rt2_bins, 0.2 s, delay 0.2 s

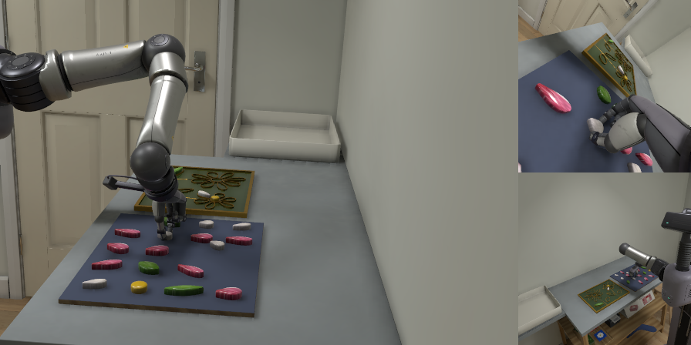R 87 -486 24, 0 0 -100, 99 13 0, 9, tips 13 24 104, 13 55 105, 5 36 61, -8 34 54. Base. Camera -894 -1115 520, 87 38 -30, 42 -91 5

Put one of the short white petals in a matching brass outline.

0 133 128 139 128 128 130 255 128 125 129 128 130 129 128 128 127 128 128 127 128 128 128
